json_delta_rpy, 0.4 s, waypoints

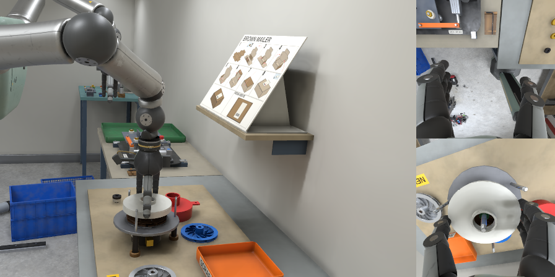R 494 -233 131, 0 -1 -100, 11 99 -1, 126, tips 0 -75 144, 23 65 147, 0 68 146, -23 66 147. L 399 391 322, 0 0 -100, 0 -100 0, 126, tips 0 76 145, 23 -74 147, 0 -74 147, -23 -74 147. Base. Camera 372 -1280 572, 25 94 -23, 97 -24 8

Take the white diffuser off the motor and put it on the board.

{"right": {"position": {"x": -4.7, "y": 14.4, "z": 70.5}, "rotation": {"roll": 0.1, "pitch": -0.1, "yaw": -1.0}, "grip": 0.88, "thumb": {"thumb_x": 0.0, "thumb_y": 19.2, "thumb_z": 5.5}, "index": {"index_x": 0.0, "index_y": -8.0, "index_z": 1.8}, "middle": {"middle_x": 0.0, "middle_y": -13.6, "middle_z": 2.9}, "ring": {"ring_x": 0.0, "ring_y": -7.9, "ring_z": 1.9}}, "left": {"position": {"x": -0.7, "y": -0.1, "z": 0.3}, "rotation": {"roll": 0.0, "pitch": -0.1, "yaw": 0.0}}, "base": {"forward": 0.0, "left": 0.1, "turn_left": 0.0}}
